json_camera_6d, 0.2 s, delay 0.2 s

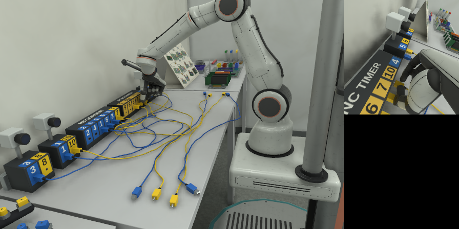R -138 -68 1295, -22 88 43, 35 -34 87, 3, tips 25 49 154, 26 82 156, 9 64 89, -14 61 79, -31 59 72. Base. Camera 429, -8 -93 -36
{"arm": {"position": [-0.138, -0.068, 1.295], "rotation": [-0.911, -0.340, 0.235, 0.351, -0.336, 0.874], "gripper": 0.003, "thumb": [0.025, 0.049, 0.154], "index": [0.026, 0.082, 0.156], "middle": [0.009, 0.064, 0.089], "ring": [-0.014, 0.061, 0.079], "little": [-0.031, 0.059, 0.072]}, "base": [0.000, 0.000, 0.000]}

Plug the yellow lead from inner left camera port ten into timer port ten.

{"arm": {"position": [-0.120, -0.058, 1.290], "rotation": [-0.898, -0.390, 0.203, 0.343, -0.332, 0.879], "gripper": 0.007, "thumb": [0.025, 0.046, 0.154], "index": [0.025, 0.088, 0.156], "middle": [0.008, 0.062, 0.103], "ring": [-0.014, 0.058, 0.090], "little": [-0.030, 0.056, 0.081]}, "base": [0.000, 0.000, 0.000]}
